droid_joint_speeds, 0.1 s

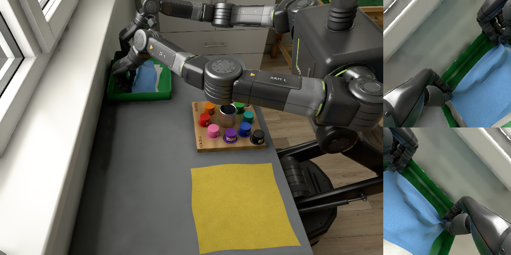R joints 81 39 -48 61 65 -68 -6, 712 -333 55, 0 -1 -100, 95 30 0, 0, tips 14 38 126, 21 51 126, 4 51 126, -12 47 122, -28 49 109. L joints 101 -15 -91 34 64 -61 46, 700 -130 55, 0 0 -100, -98 18 0, 0, tips 16 -41 125, 22 -53 126, 5 -47 125, -12 -48 122, -27 -49 110. Torso joints 151. Base. Camera 476 671 687, -1 -67 -74, -100 1 0

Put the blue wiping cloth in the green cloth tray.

[0.03, -0.06, 0.00, -0.11, 0.00, 0.02, -0.06, 1.00, 0.001, -0.024, 0.013, 0.003, 0.023, 0.010, -0.003, 0.018, 0.004, 0.000, 0.015, 0.000, 0.000, 0.010, 0.000, -0.02, -0.03, 0.01, -0.09, 0.01, 0.03, -0.06, 1.00, -0.007, 0.030, 0.020, 0.010, -0.024, 0.014, -0.005, -0.019, 0.009, 0.000, -0.010, 0.000, -0.005, -0.015, 0.000, 0.000, 0.000, 0.000, 0.00]
